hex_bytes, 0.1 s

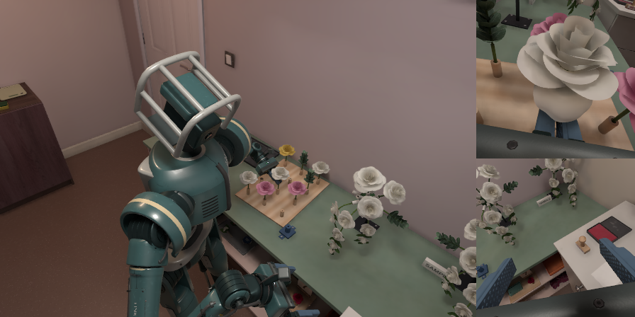R 170 734 418, 81 51 28, 33 0 -94, 110. L 223 1056 1177, 58 41 -71, -77 0 -63, 4. Base. Camera 1147, 1 61 79, 100 -2 0

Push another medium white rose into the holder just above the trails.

8008008008008008000008CD8037CC8177D6833FEF800800800
